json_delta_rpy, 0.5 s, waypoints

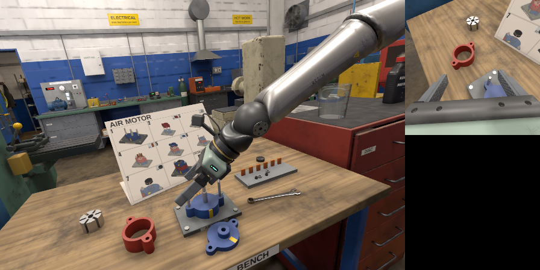R 630 -299 129, 71 -16 -68, -25 -97 -3, 97. Base. Camera 623 102 377, -11 -95 -29, -98 15 -11

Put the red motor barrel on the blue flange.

{"arm": {"position": {"x": 119.9, "y": 5.0, "z": -69.6}, "rotation": {"roll": 0.6, "pitch": 8.2, "yaw": 8.5}}}
